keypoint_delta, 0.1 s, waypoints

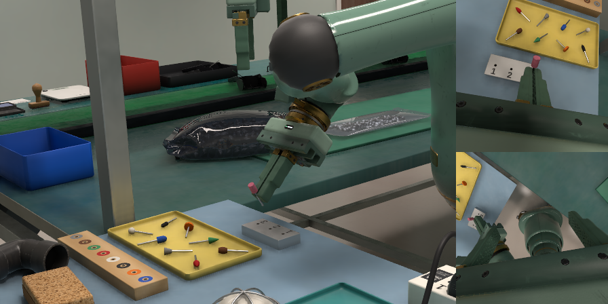R 21 176 1315, 0 100 0, 10 0 100, 110. L 34 357 1116, -56 70 -44, -61 0 79, 2. Camera 418, -1 25 97, 100 6 0

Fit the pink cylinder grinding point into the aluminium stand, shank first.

R500500500500499500500500500 L511529511496453446494453457
